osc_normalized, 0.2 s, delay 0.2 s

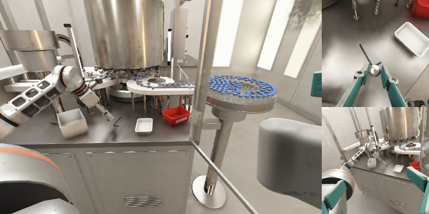R 361 54 404, 11 96 -24, 99 -12 -3, 144. L 499 696 73, 49 -8 -87, -17 -99 0, 30. Camera 224 63 448, 65 61 -45, 68 -73 0

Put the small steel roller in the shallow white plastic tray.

[0.000, 0.000, 0.000, 0.000, 0.000, 0.000, -1.00, 0.183, -0.216, 0.000, 0.001, 0.002, -0.158, 0.72]
